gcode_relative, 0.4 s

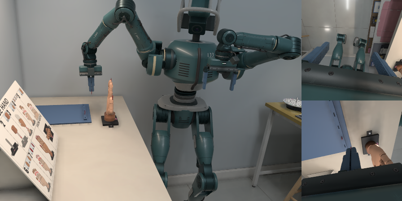R 85 -527 153, 10 6 -99, -22 97 4, 1. L 350 45 280, 0 0 -100, 0 -100 0, 110. Base. Camera 1390 -328 586, -94 8 -34, 6 100 7

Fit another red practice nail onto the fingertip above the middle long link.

T1 G91 G1 X34.4 Y51.8 Z91.1 A2.6 B0.4 C-0.5 S0.0
